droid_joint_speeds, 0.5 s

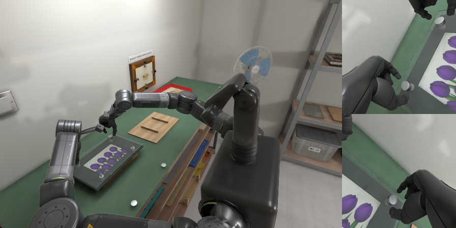R joints 104 21 -83 71 66 -74 44, 674 -85 101, 0 -2 -100, 99 12 0, 22, tips 15 21 125, 15 73 126, 6 43 74, -10 41 66, -22 39 60. L joints 103 27 -82 73 74 -67 17, 671 114 101, 6 10 -99, -88 48 0, 22, tips 15 -21 124, 15 -72 125, 7 -43 74, -10 -40 66, -22 -39 59. Torso joints 197. Base. Camera 43 441 652, 41 -76 -50, -88 -48 1

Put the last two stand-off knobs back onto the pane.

[-0.01, 0.49, 0.06, 0.99, 0.14, -0.03, 0.06, 0.77, 0.000, 0.000, 0.000, 0.000, 0.000, 0.000, 0.000, 0.000, 0.000, 0.000, 0.000, 0.000, 0.000, 0.000, 0.000, 0.01, 0.47, 0.03, 0.94, 0.07, -0.07, 0.32, 0.78, 0.000, 0.000, 0.000, 0.000, 0.000, 0.000, 0.000, 0.000, 0.000, 0.000, 0.000, 0.000, 0.000, 0.000, 0.000, 0.000, 0.000, 0.000, 0.000]
